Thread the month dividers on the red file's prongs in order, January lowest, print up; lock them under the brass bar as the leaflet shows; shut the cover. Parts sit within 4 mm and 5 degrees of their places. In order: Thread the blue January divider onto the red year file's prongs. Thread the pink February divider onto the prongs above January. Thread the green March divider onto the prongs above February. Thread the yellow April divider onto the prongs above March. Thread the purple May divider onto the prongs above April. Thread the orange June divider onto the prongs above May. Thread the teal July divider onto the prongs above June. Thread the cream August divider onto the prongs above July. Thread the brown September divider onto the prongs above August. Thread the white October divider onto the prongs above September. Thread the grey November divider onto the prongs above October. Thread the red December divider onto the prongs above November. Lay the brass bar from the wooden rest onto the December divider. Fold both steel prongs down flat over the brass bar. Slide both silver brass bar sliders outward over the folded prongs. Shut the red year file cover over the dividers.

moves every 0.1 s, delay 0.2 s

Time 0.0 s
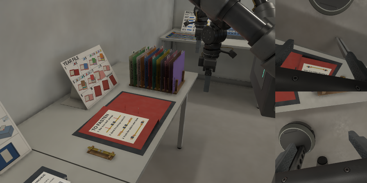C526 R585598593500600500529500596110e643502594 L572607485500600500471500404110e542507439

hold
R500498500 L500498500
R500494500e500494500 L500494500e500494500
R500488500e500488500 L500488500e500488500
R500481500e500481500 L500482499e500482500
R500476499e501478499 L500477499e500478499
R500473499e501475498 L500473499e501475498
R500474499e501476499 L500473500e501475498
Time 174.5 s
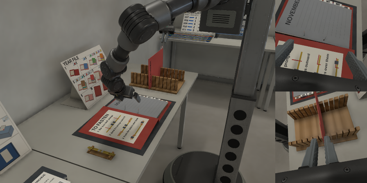C526 R544610683476574437408504539014e612518715 L487640518528571565592500461110e498537449

R494541484500500499500
R494533487
R497519492
hold
R501500500
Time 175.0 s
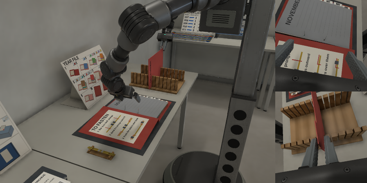C526 R542625678477574437408505539014e605526714 L487641518528571565592500461110e498537449

hold
hold
R500500500500500500486
hold
hold
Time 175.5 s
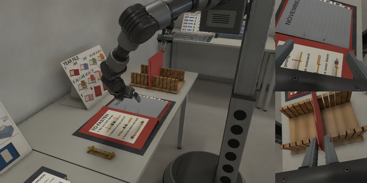C526 R542625677477574437408505540014e605527713 L487640518528571565592500461110e498537449

hold
R498490495500500501500
R494471485498499502500
R488459473495500503500
R482458461491500504500
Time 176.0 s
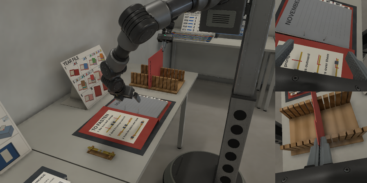C526 R542623676476574437408504540001e605527713 L487641518528571565592500461110e498537449

R478465454489501504500
R474468452487502504500
R473472452486504503500
R472474451486506502500e486511496
R472477449486508501500e484513495
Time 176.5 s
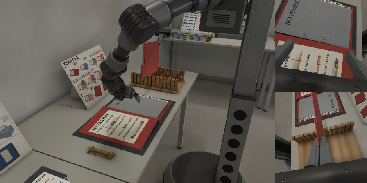C526 R533606658472564428409505540001e606524714 L487640518528571565592500461110e498537449

R471480449485510500500e482519493
R473487450485513498500e485524492
R476493452485515496500e485527490
R482498455486515495500
R489502457487515494500
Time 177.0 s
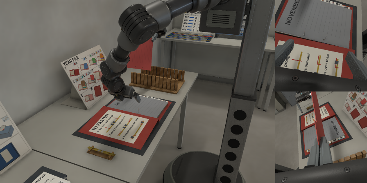C526 R519595631459544420417518553001e599532711 L487640518528571565592500461110e498537449

R496503458487515493500
R502505457487515492500
R506506457487514491500
R509507457486514491500e496535483
R511507458486513491500
